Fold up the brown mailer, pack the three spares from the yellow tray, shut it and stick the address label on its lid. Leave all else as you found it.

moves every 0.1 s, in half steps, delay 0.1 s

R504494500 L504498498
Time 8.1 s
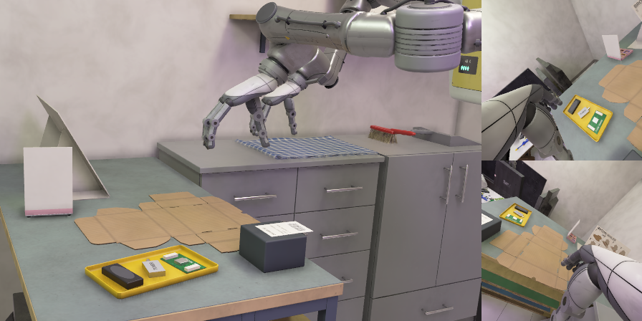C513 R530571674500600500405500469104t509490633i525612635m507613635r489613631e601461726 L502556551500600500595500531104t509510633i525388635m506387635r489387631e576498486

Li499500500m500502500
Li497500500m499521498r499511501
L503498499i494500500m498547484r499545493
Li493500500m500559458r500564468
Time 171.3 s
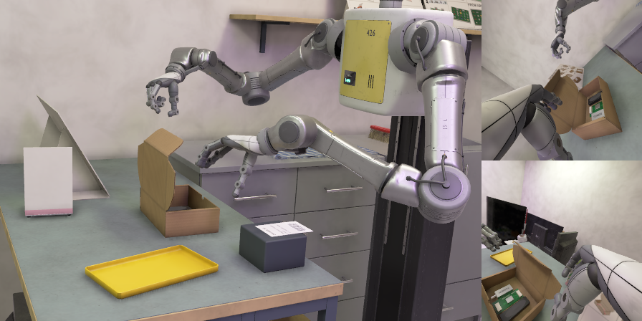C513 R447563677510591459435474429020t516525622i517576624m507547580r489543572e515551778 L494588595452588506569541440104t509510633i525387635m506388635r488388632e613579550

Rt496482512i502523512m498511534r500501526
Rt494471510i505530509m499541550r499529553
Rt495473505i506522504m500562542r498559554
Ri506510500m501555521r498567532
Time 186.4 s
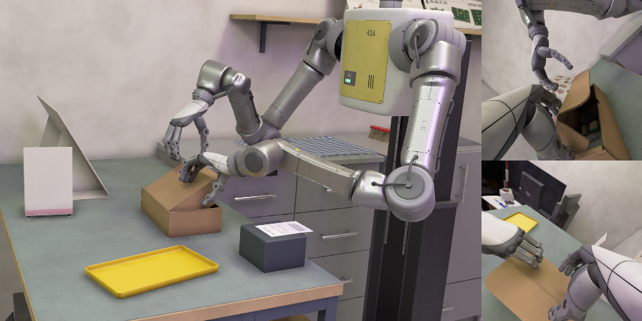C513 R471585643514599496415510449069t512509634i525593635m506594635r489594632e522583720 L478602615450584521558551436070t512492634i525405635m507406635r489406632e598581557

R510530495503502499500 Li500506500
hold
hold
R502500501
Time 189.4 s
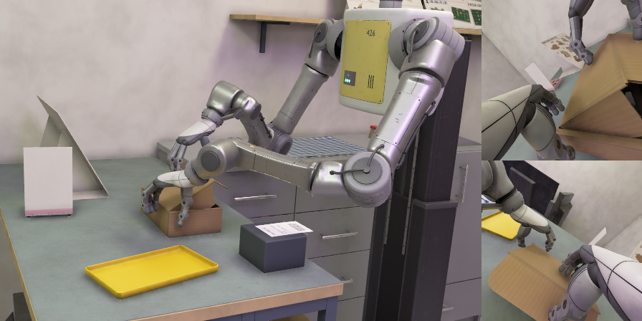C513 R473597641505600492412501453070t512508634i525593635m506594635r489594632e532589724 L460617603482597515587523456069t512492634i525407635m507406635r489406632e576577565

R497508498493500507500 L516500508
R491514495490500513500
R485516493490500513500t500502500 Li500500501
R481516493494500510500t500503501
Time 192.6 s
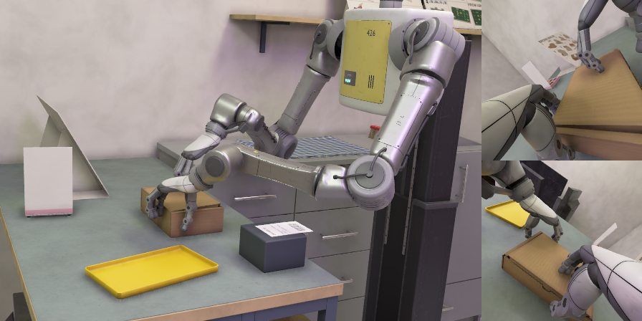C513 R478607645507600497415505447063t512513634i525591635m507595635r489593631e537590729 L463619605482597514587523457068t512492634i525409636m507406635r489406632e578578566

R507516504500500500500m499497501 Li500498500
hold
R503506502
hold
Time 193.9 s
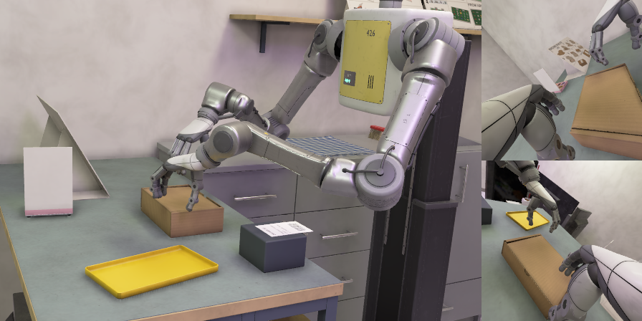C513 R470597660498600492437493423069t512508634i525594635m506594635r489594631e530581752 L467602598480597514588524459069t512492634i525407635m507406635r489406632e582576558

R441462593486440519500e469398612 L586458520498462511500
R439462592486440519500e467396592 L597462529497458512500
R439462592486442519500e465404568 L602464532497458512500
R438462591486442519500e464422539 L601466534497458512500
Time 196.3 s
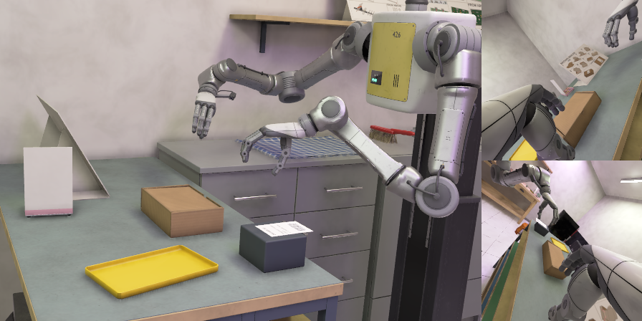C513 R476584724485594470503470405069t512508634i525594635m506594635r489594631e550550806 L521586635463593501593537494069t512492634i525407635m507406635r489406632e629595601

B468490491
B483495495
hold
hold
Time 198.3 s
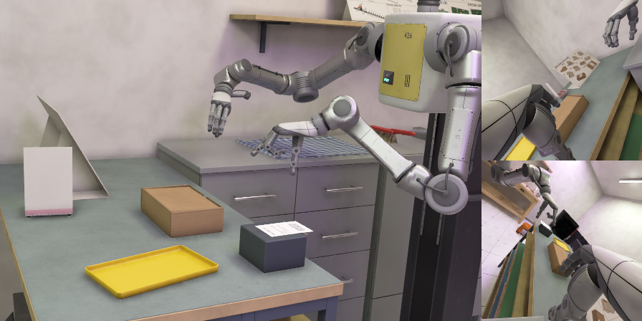C513 R486584734485594471501471404069t512508634i525594635m506594635r489594631e565550817 L528587644464593502593537492071t509507634i517389635m506453587r488457582e638595610

Lm501500494r501500493
L504498493500498500500t501497501i500502501
L514496473501492503500t501494501i500505501
L525496452500486504500t502490501i500508501
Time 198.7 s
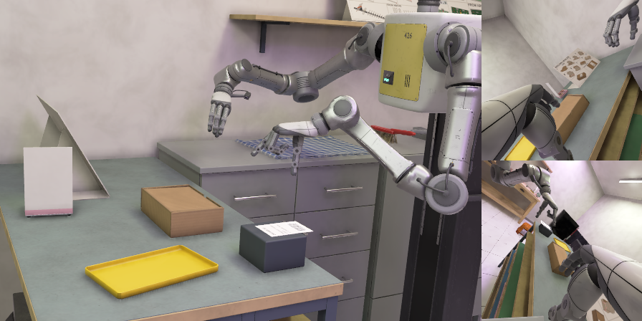C513 R486584734485594471501471404069t512508634i525594635m506594635r489594631e565550817 L528586643463593502593537493071t509508634i517389635m507453580r489457572e638595610

L529494441500484504500t502490500i500510500
L529494441500484504500t502491500i500510500
L528494440500482504500t502492500i500510500
L528496440498482503500t502491500i500510500
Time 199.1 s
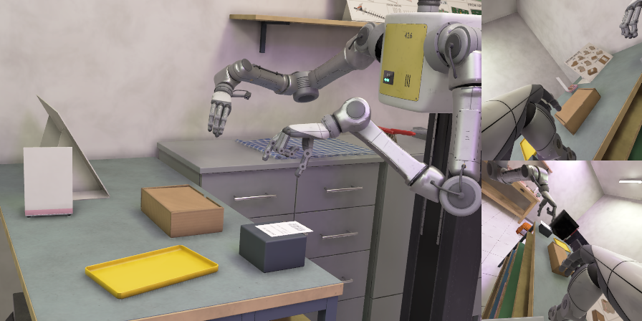C513 R486584734484594471501471404069t512508634i525594635m506594635r489594631e565550817 L534585631460592497592540504052t511496634i517402635m507453580r489457572e646595609

L529496441497482505500t502490500i500511500
L528494442499482506500t502491500i500511500
L529494441500482504500t502491500i500511500
L528494440500484504500t502491500i500511500
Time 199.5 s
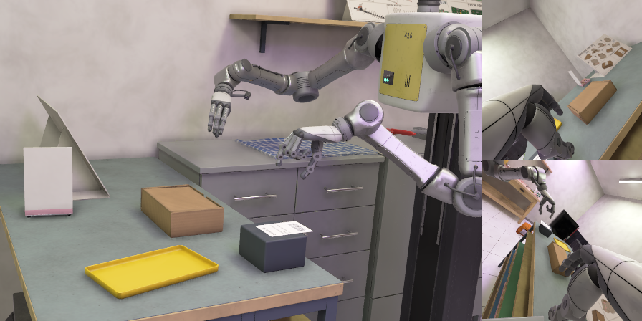C513 R486584734485594471501471404069t512508634i525594635m506594635r489594631e565550817 L539584618458590492589543515035t513485634i517415636m507453580r489457572e655595609

L528496440498482503500t501492500i499505500e532496494
L529496441498482503500t501493500i499505500
L528494442499482506500t499499499i500506499r500500499
L527494441499482506500t501487497i503519496m500500497r500500497
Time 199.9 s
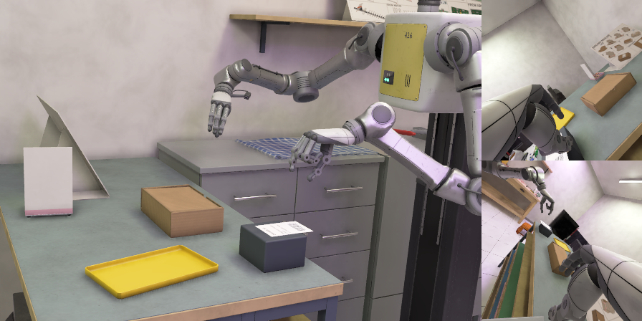C513 R486584734485594471501471404069t512508634i525594635m506594635r489594631e564550817 L545583604456589485585546527020t514475634i516425636m507453580r489457572e664594608

L526498443498482503500t500499500i500501500m499500500r500500499
L523502446498482503500t500497500i500501500
L520506451500482504500t499504502i498490502m500500502r500500502
L518510459499484506500t500502501
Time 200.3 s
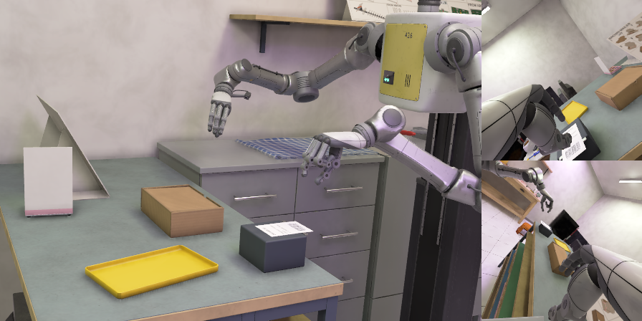C513 R486584734485594471501471404069t512508634i525594635m506594635r489594631e565550817 L549583594456588480580548536014t515472634i517430635m506453580r489457570e667593610

L514516466498488508500
L512522470496492507500
L507528474495496509500
L503532480495500509500
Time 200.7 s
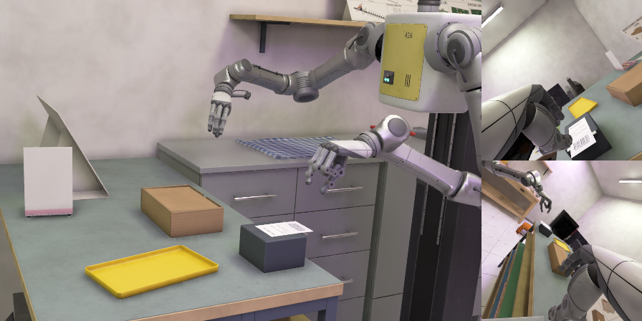C513 R486584734485594471501471404069t512508634i525594635m506594635r489594631e564550817 L551587587454585475575552541018t515473634i516426636m507453580r489457572e672594614

L499538486494500510500
L496542491494500510500
L494544494496500510500e507506539
L494540494496500510500e501506536
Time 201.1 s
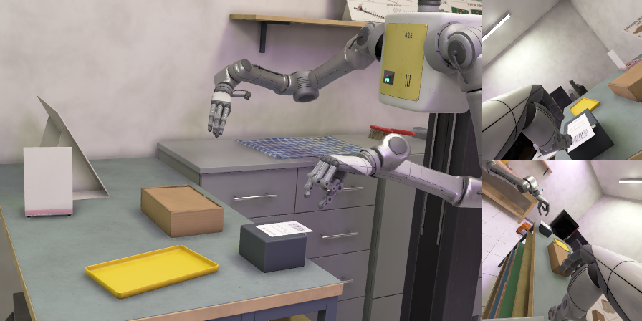C513 R486584734485594471501471404069t512508634i525594635m506594635r489594631e564550817 L550595584448581472571559538018t515473634i516426636m507453580r489457572e676594620

L498526496
hold
hold
hold
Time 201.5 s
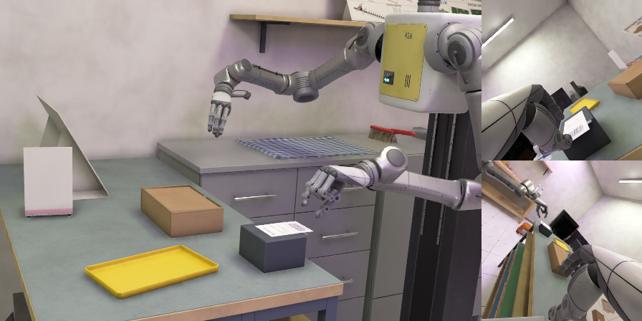C513 R486584734485594471501471404069t512508634i525594635m506594635r489594631e564550817 L549600584446579471569562538018t515473634i516426636m507453580r489457572e677595626

hold
hold
L502500497
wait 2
L501502498
L498518496497500505500e495502511
L491536495495498509500e494504525
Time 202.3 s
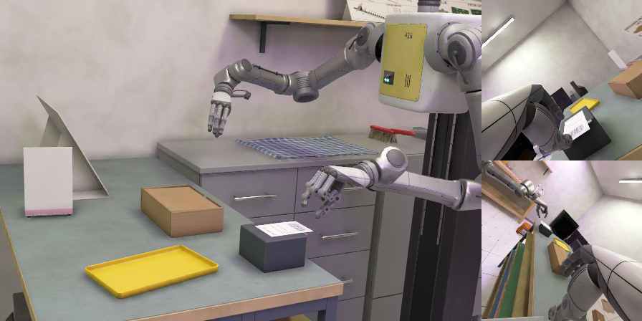C513 R486584734485594471501471404069t512508634i525594635m506594635r489594631e564550817 L549600583446579471569562538018t515473634i516426636m507453580r489457572e677595626

L488542493495500509500e487504525
L483536490496500507500e480506518
L478524486e473506502
L474514484
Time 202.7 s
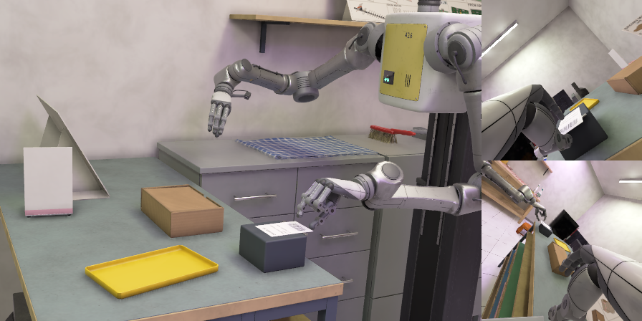C513 R486584734484594471501471404069t512508634i525594635m506594635r489594631e564550817 L546607582442575468566566536018t515473634i516426636m507453580r489457572e674595630

L484504488
hold
L503498499
Lt501496500i500502500
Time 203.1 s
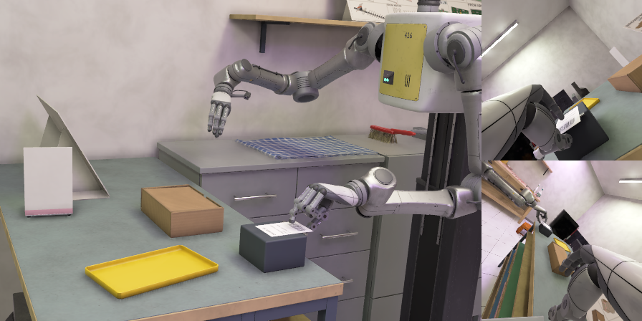C513 R486584734485594471501471404069t512508634i525594635m506594635r489594631e564550817 L542609580442574468565567536018t515473634i516426636m507453580r489457572e671596629

Lt501493500i500506500
hold
Lt501495500i500506500
Lt501495500i501506500
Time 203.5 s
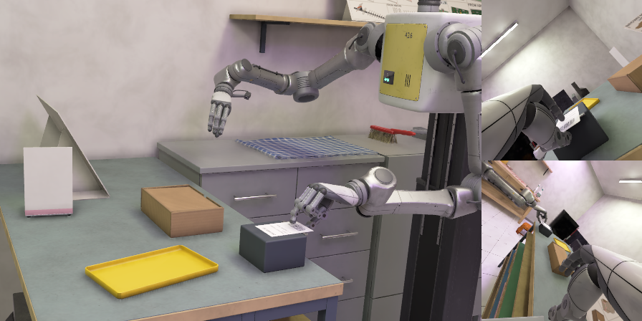C513 R486584734485594471501471404069t512508634i525594635m506594635r489594631e564550817 L542609580442574468565567536010t515468634i516430636m507453580r489457572e670596629

Lt501495500i501506500
Lt501495500i501506500
Lt501495500i501506500
Lt501495500i501506500
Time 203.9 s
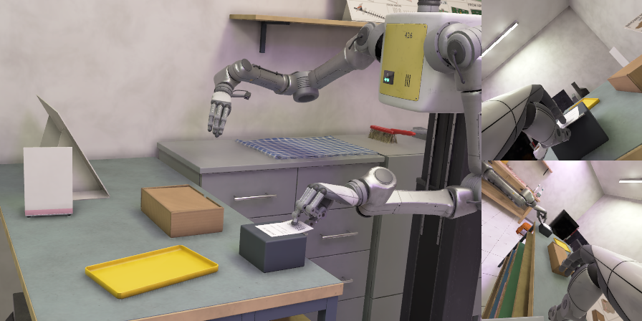C513 R486584734485594471501471404069t512508634i525594635m506594635r489594631e564550817 L542609580442574468565567536000t517462635i517438636m507453580r489457572e671596629

Lt501495500i500501500
Lt501494500
Lt500497499i500506498
Lt500494498i501511497m500500498r500500498
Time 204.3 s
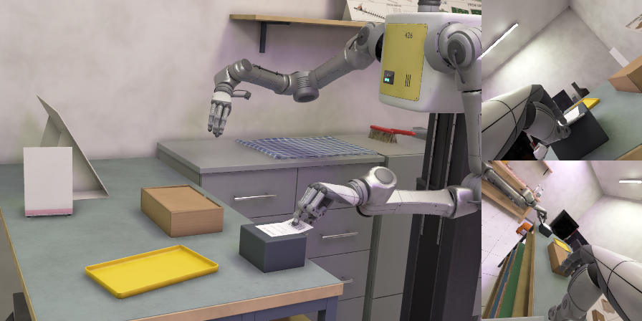C513 R486584734484594471501471404069t512508634i525594635m506594635r489594631e564550817 L542609580441574468565567536000t517459635i517438636m507453580r489457572e671596629

Lt501491496i503516495m500500496r500500497
Lt501488496i503516495r500500497
Lt500489496i502515495m500500497r500500497
Lt500492497m500500497r500500497
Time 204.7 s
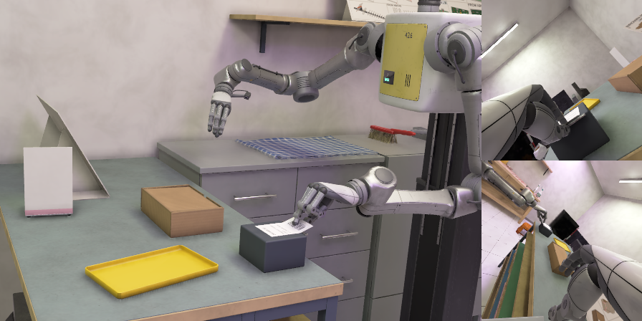C513 R486584734485594471501471404069t512508634i525594635m506594635r489594631e564550817 L542609580441574468565567535000t517456634i518440636m507453577r489457569e671596629

Lt500493498m500500497r500500497
Lt500493498m500500497r500500497
Lt500492497m500500497r500499497
L503496499t500492497m500500497r500499497
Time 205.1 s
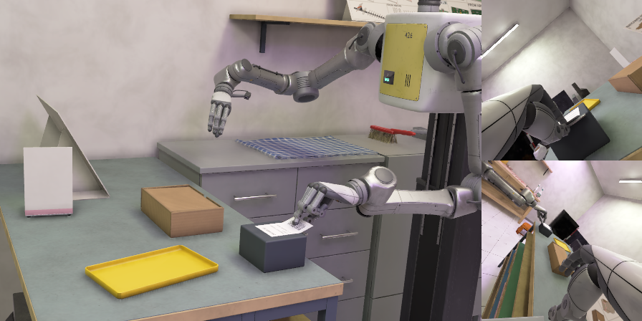C513 R486584734485594471501471404069t512508634i525594635m506594635r489594631e564550817 L542608580441574468565567535000t517456634i517441636m507453573r489456565e670596629

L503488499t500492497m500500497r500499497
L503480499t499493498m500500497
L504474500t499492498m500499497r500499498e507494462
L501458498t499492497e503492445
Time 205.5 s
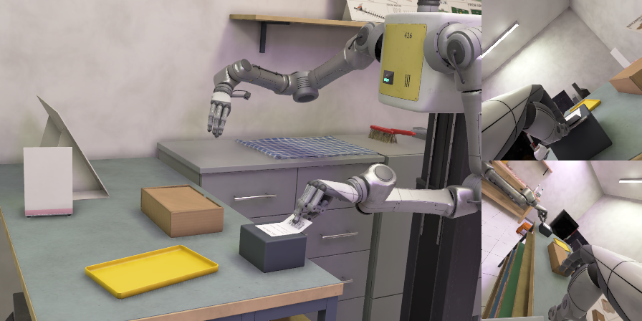C513 R485584734485594471500471404069t512508634i525594635m506594635r489594631e565550817 L541606580441574468565567536000t517456634i518443636m507452569r489455562e671596625

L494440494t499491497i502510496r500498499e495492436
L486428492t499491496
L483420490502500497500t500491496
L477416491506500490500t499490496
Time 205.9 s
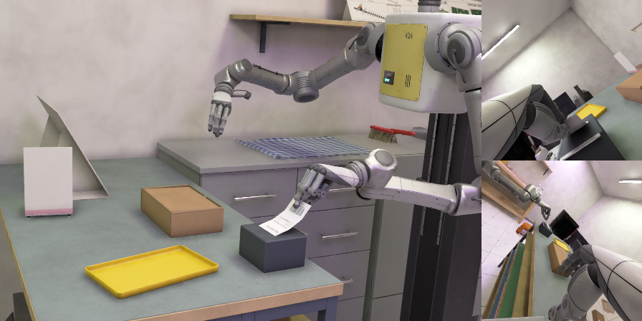C513 R486584734484594471501471404069t512508634i525594635m506594635r489594631e564550817 L540595579441574468565567536000t517456634i518445635m507452568r489453560e670594615

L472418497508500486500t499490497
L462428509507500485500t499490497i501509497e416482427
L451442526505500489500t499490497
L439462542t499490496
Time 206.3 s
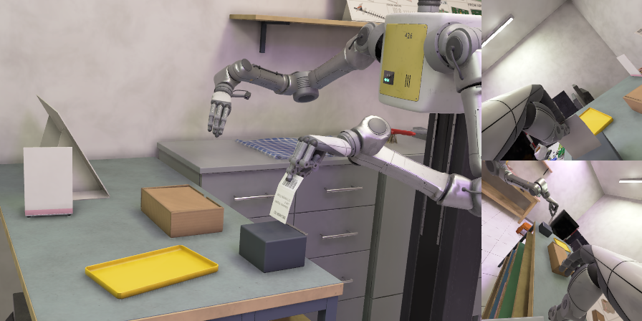C513 R486584734484594471501471404069t512508634i525594635m506594635r489594631e564550817 L534580579448580471570560539000t517456634i518445635m507452568r489453560e658591598

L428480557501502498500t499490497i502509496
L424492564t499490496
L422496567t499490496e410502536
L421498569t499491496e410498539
